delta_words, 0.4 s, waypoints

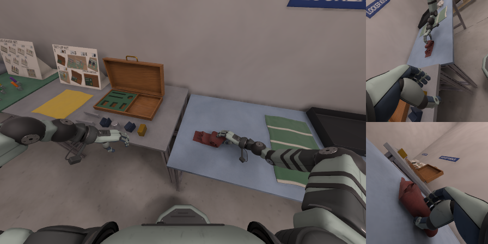R 232 642 399, -45 81 38, -62 -59 52, 37, tips 13 15 104, 18 66 106, 4 62 105, -11 61 102. L -272 471 253, 1 100 0, -86 1 -50, 42, tips 13 -12 104, 18 -67 105, 3 -67 106, -11 -67 102. Base. Head 0 50. Camera 1468, 0 77 64, 100 0 0

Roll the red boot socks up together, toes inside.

R left 1 down 4 away 1 close 13t500506500i500491500m500492500r500493500 Lt500500500m500500500 B500500500
